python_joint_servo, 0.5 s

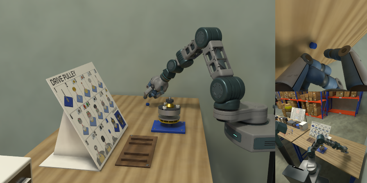R joints -22 92 26 106 -16 7 -16, 487 -422 60, 47 -50 -73, 51 -52 69, 0, tips 0 17 132, 22 0 157, 0 -21 97, -22 0 157. Torso joints 542. Base. Camera 776 1394 473, -12 -97 -21, -99 12 1
arm.servo_j([-0.381, 1.604, 0.459, 1.843, -0.279, 0.121, -0.285])
arm.gripper.move(0.000)
arm.move_thumb(0.000, 0.017, 0.132)
arm.move_index(0.022, 0.000, 0.157)
arm.move_middle(0.000, -0.021, 0.097)
arm.move_ring(-0.022, 0.000, 0.157)
torso.move(0.542)
base.move(0.000, 0.000, 0.000)

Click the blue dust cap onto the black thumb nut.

arm.servo_j([-0.373, 1.625, 0.462, 1.862, -0.323, 0.120, -0.322])
arm.move_thumb(0.000, 0.026, 0.123)
arm.move_middle(0.000, -0.023, 0.097)
